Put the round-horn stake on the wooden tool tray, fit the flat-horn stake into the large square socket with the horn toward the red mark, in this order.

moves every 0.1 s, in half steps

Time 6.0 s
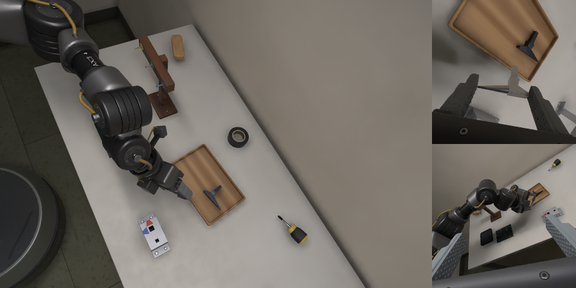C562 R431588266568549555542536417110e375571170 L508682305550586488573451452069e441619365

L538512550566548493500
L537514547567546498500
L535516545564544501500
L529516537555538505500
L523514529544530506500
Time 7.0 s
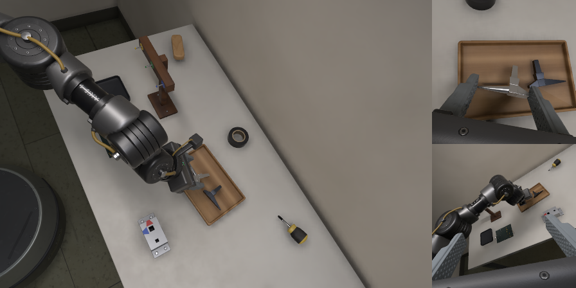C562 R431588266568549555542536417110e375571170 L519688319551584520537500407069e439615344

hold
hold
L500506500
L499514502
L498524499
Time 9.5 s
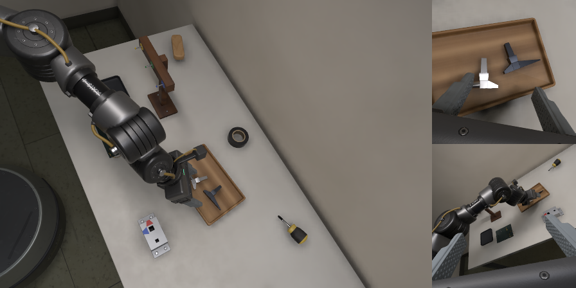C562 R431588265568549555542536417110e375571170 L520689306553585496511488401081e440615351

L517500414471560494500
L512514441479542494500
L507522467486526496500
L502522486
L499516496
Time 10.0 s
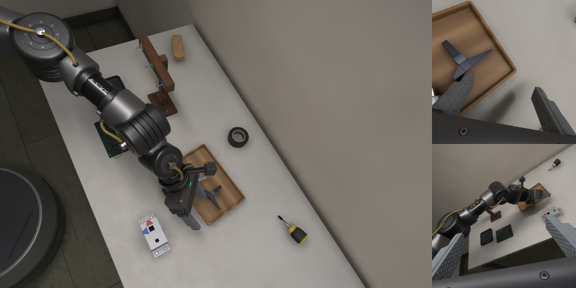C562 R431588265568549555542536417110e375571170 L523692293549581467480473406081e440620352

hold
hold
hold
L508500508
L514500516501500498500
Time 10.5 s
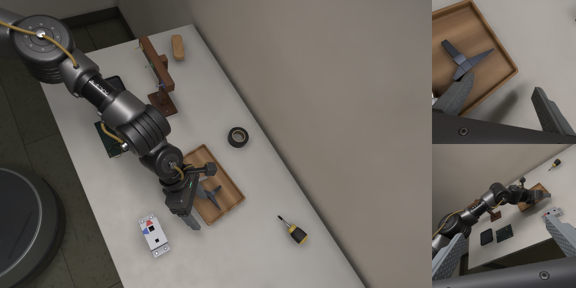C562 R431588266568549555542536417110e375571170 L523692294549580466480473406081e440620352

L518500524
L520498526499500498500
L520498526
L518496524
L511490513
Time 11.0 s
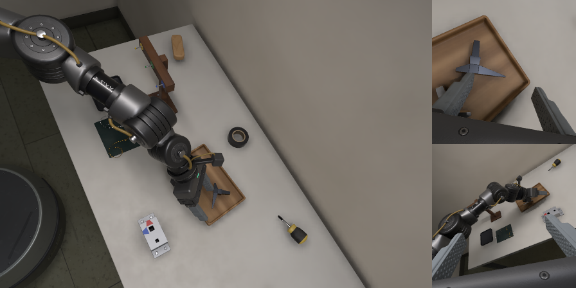C562 R431588266568549555542536417110e375571170 L528692300550580466479473406081e440621353

L508480508503500497500
L511484513515498490500
L520496526529498483500
L523508531537498479500
L523512529534496480500
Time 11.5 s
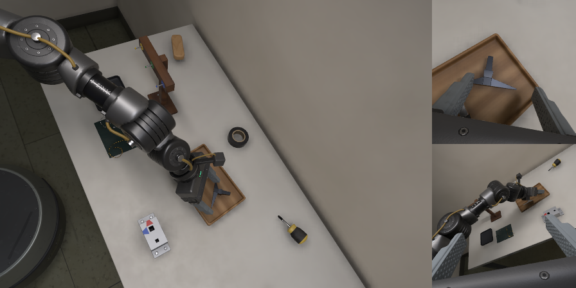C562 R431588266568549555542536417110e375571170 L532691305559579481478492403081e440619350

L516510519523498485500
hold
hold
hold
hold
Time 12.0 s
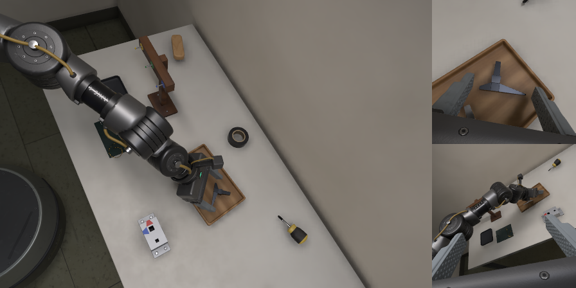C562 R431588266568549555542536417110e375571170 L533692306562577486479500402081e439620348

L501504498498494493500
L502506499496490484500
L502514499496488482500
L504518499498492485500
L501520498498496491500
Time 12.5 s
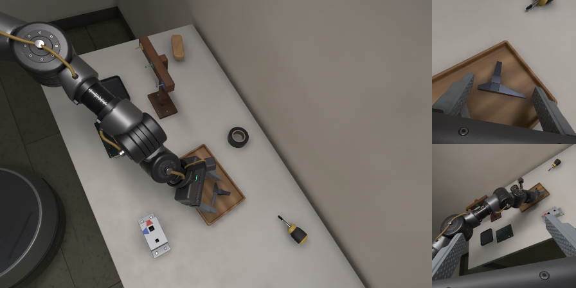C562 R431588266568549555542536417110e375571170 L534694306571570489485500401081e439623351

L501516498
L500506500
hold
hold
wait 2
L500502500500500500460
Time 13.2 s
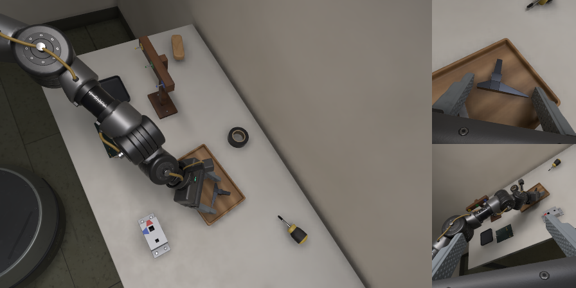C562 R431588265568549555542536417110e375571170 L534696306571569489485500401081e439625351

L500502500500500500460
L500502500500500500460
L500502500500500500460
L500502500500500500490
L500502500500500500490
L500498500500500500490
L500494500
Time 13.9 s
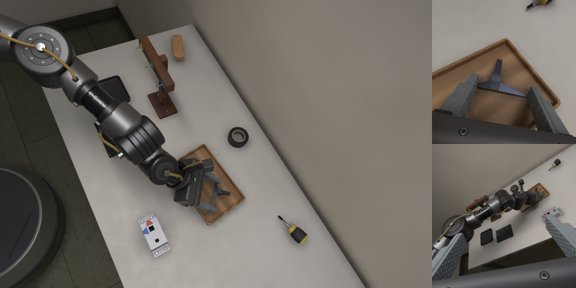C562 R431588266568549555542536417110e375571170 L534696306572569489485500401069e439625351

L498484499498496501500
L496472499493492502500
L490464497485480502500
L485462496474468503500
L477464492465456505500
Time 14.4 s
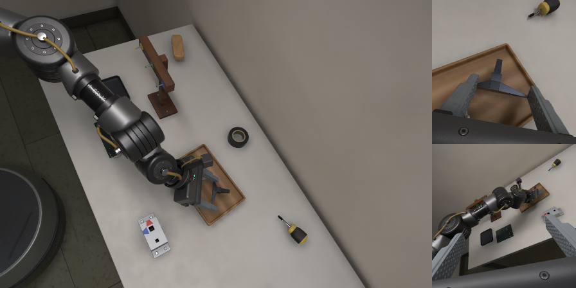C562 R431588266568549555542536417110e375571170 L532690305572569491497491400069e440622354

L472468490457446507500
L468472487453440506500e500500500
L468476489449436505500
L466476487449436503500
L466480489449434503500
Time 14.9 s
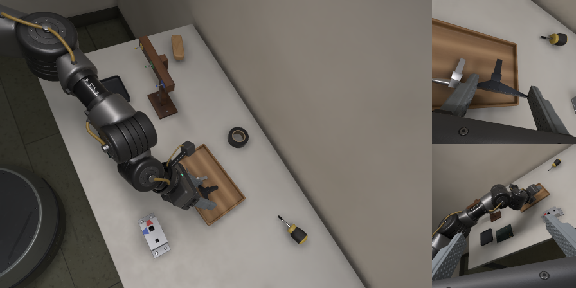C562 R431588265568549555542536417110e375571170 L526684303571570498538459417069e440622356

L466482487450436501500
L466482487451436499500
L463484484451436499500
L463484484451434497500
L463488484452434495500
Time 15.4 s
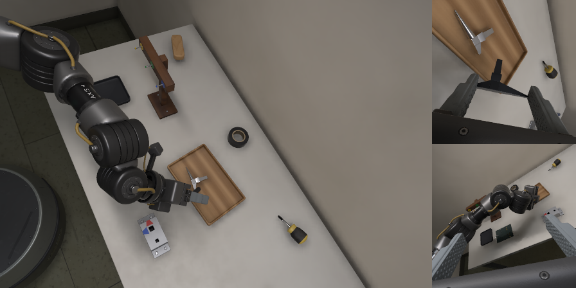C562 R431588266568549555542536417110e375571170 L517680300570571506570435470069e438629352

L465488484452434493500
L465490484452436493500
L465492484453436491500
L465492482453434489500
L464494482453434489500e476540465
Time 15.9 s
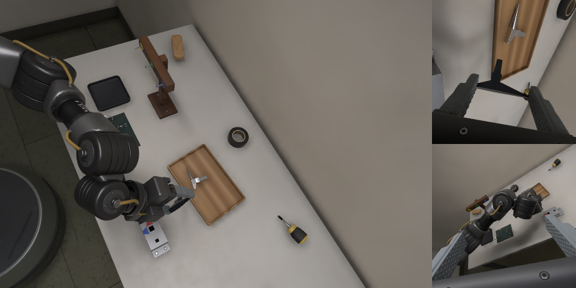C562 R431588266568549555542536417110e375571170 L508677295568572516562433541069e434639345

L464494480452434487500
L464496480452434485500
L466498480455436484500
L466498480455436482500
L466500480455436482500
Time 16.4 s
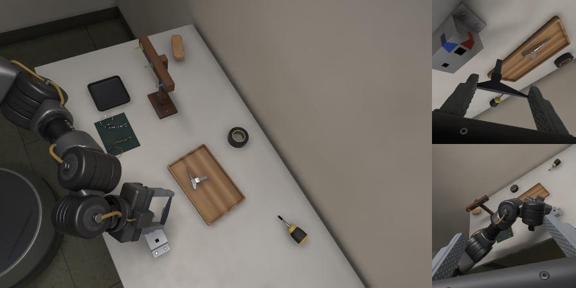C562 R431588266568549555542536417110e375571170 L501676291565572523524451584069e428648339

L466500480456436480500
L468502479456436480500
L470504481458438478500
L474506482462446479500
L477508485469456483500
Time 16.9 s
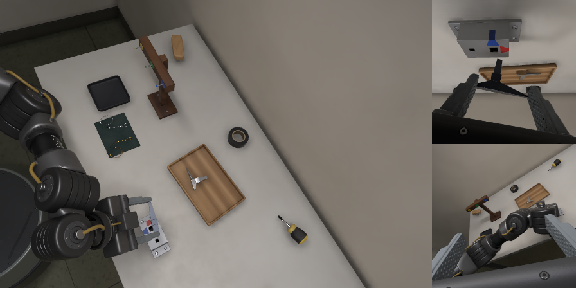C562 R431588265568549555542536417110e375571170 L493677286563571532465488593069e424651335

L484508489478470488500
L491508495488482492500
L496504499495492496500
hold
L500500500
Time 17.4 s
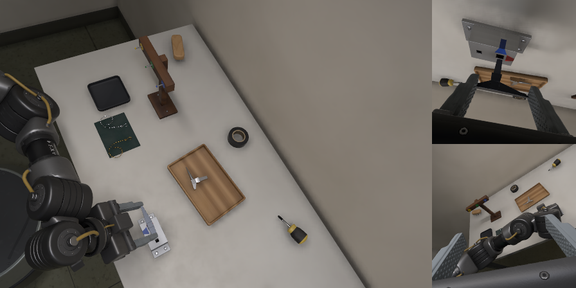C562 R431588265568549555542536417110e375571170 L491678285562571534451500587069e424652334

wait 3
L502502501
L504506501499500502500
L504510501
L502512501498500501500
L500512500
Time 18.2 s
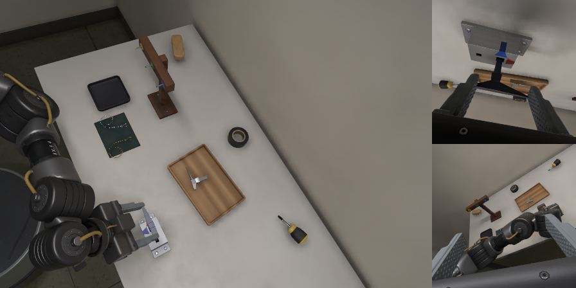C562 R431588265568549555542536417110e375571170 L491680285561572534451500587069e424652334

L499512502
L499512502
L500512500
L498512499
L498512499
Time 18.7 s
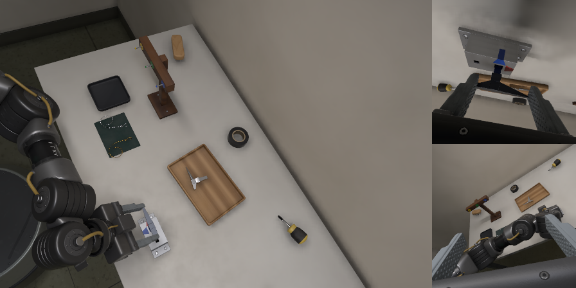C562 R431588266568549555542536417110e375571170 L491683285561572534451500587069e423653334

L500512500
L500512500
L500512500
L500512500
hold
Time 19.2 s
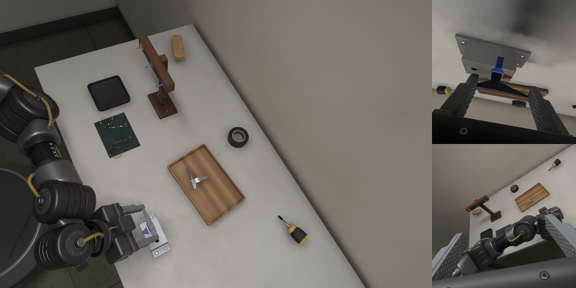C562 R431588266568549555542536417110e375571170 L491686285561572534451501587069e423653334

L500504500
hold
hold
L500502500499500502517
hold
L500500500
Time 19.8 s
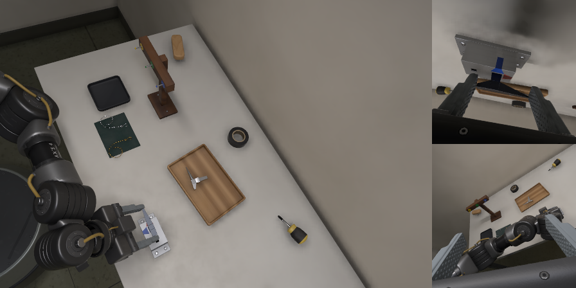C562 R431588265568549555542536417110e375571170 L491686285561572534451500587079e423653334

L500498500
L498486499
L497474497
L505454491
L514434485
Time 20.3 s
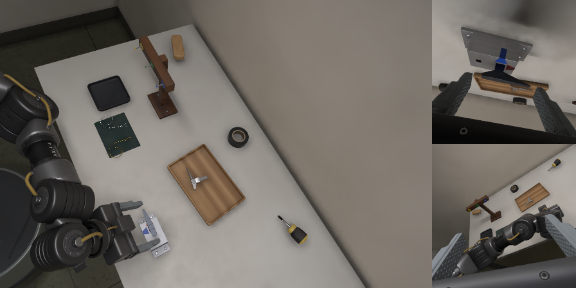C562 R431588266568549555542536417110e375571170 L491682284561572533451501587086e423652333

L532416482
L541412480
L540424484
L528444487
L516470494
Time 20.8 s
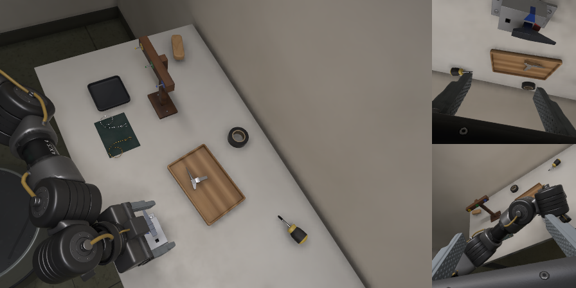C562 R431588265568549555542536417110e375571170 L499663280560572534451500587086e427639326

L507488498
hold
hold
hold
hold
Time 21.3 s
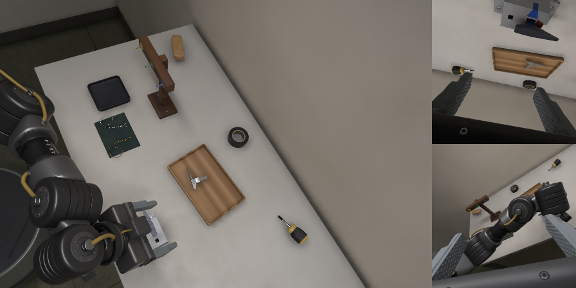C562 R431588266568549555542536417110e375571170 L500663280561572534451500587086e427637326

hold
hold
hold
hold
hold
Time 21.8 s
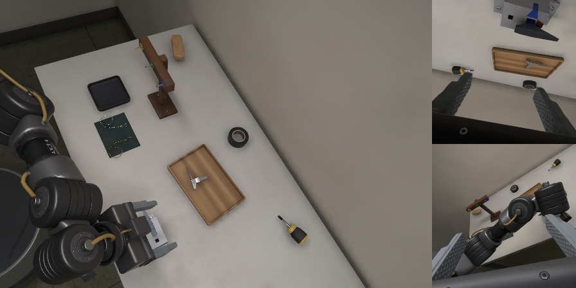C562 R431588265568549555542536417110e375571170 L500663280561572534451500587086e427637326

done
